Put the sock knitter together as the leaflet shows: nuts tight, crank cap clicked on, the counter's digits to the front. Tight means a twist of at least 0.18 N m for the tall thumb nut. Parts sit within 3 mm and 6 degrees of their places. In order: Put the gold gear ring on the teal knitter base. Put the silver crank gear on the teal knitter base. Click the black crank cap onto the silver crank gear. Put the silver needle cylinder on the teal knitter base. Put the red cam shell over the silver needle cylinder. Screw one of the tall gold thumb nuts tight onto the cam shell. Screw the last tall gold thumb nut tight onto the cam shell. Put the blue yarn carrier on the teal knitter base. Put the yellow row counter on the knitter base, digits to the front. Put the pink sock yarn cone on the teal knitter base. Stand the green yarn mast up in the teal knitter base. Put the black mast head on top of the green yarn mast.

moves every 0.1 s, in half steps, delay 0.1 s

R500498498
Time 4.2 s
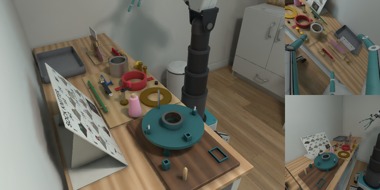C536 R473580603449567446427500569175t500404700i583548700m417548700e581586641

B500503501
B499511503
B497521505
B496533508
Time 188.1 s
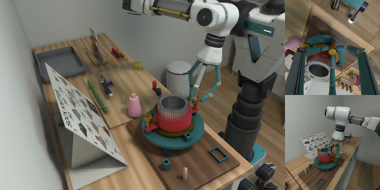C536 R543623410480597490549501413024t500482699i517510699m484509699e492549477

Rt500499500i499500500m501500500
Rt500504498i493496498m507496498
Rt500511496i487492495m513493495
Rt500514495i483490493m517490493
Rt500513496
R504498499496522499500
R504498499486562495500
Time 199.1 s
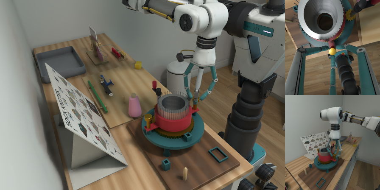C536 R543623410494600497533505594031t500479699i520509699m482512700e492546481

R511492504487480530500e518458488
R511494504498444527500e511472487
R506496501512410518500e503496495
R502498500522392513500
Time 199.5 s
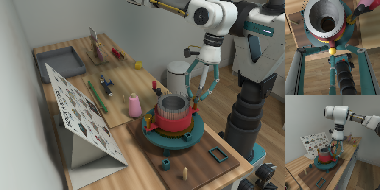C536 R543622410480598490514513598032t500478699i520511699m481512700e495540479

R501500498520406506500
R500500498517442494500
R497502497513476485500
R495502497511494479500
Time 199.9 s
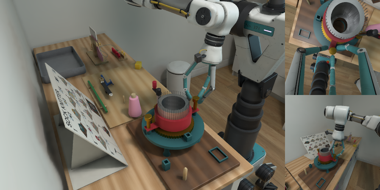C536 R543622410484598492466502594032t500478699i520511699m481512700e493544479

R497502497510498481500
hold
R501500498503500495500
hold
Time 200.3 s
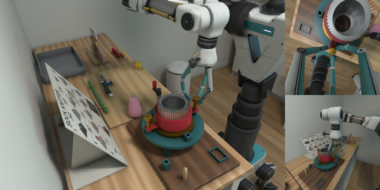C536 R543623410493600497464500593032t500478699i520511699m481512700e492547481

hold
Rt500502500i498499500m502498500
Rt500508500i493496500m507495500
Rt500502499i497499499m502498499
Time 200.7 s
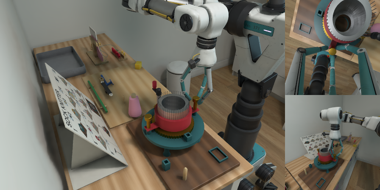C536 R543623410494600497464500593026t500481699i517510699m483510700e492547481

Rt500508497i489494496m511494496
Rt500513495i483490493m518490492
Rt500514496i482490493m519489493
R504496499500502500500
R504496499500510500500
R504496499498520500500
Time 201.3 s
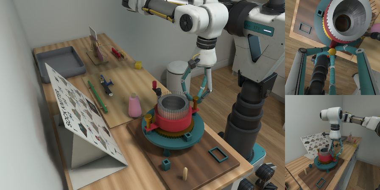C536 R543623410494600497465500594020t500484698i514508698m486509699e492547481

R504498499498526499500m517489493
R502498500498528499500
R502498500498524499500
R502496500500522500500t500514495i478491492m517485492
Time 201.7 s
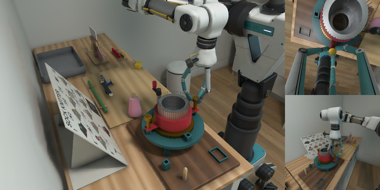C536 R543623410494600497479502598020t500484698i516507698m487510699e492547481

R502496500500520500500t500516495i475491491m519483491
R502498500500518500500t500519493i472490489m521481489
R502498500498518500500
R502498500498518500500i471491489
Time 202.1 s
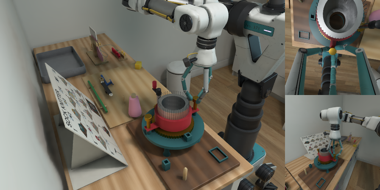C536 R543623410494600498490502599020t500484698i516506698m488510698e492547481

R502496500498518500500i471492489m520480490
R502496500500518500500
R502496500500518500500t500518494i470494489m519478490e500492508
R502498500500518500500
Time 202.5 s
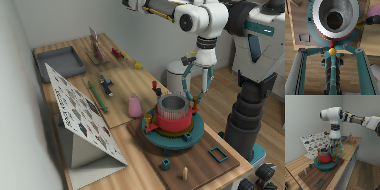C536 R543623410494600497500503600020t500484698i516505698m488511698e492546481

R502498500498518500500i470496489m518476489
R502498501498520500500
R502498501498520499500i469498489m518474489
R502498500500520498500
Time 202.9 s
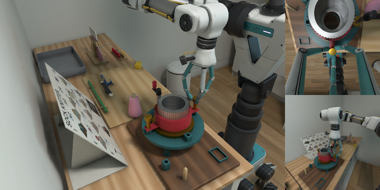C536 R543623410494600497511504599019t500484698i516504698m488512698e493545482

R502498500500518500500i469500489m516473489
R504498499500518500500
R506498501498518500500i469502489m516471488
R506496501498520500500i469503489m516470488
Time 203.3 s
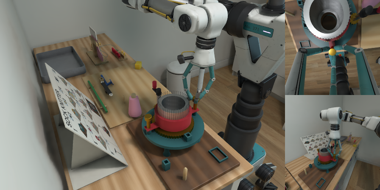C536 R542623410494600497521504598019t500484698i515503698m488512699e493545482

R506496501498520500500i469504489m515468488
R506498499500518500500
R506498499500514500500t501518494i469505490
hold
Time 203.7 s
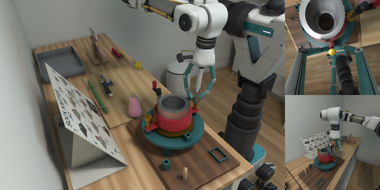C536 R542623410494600497530504595019t500484698i514503698m488512699e493544482

hold
hold
Rt501514496i479498493m516481492
Rt500505499i492501498m504492498
Rt500499500i500501500m499500500
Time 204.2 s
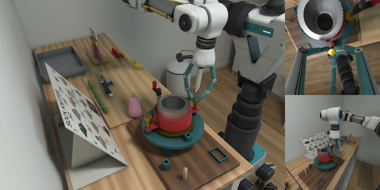C536 R542623410494600498532504594019t500484698i515502698m489513699e493544481

Rt500499500i500502500m498500500
Rt500498500i500502500m497500500
Rt500498500i500503500m497500500
Rt500497500i501503500m497501500
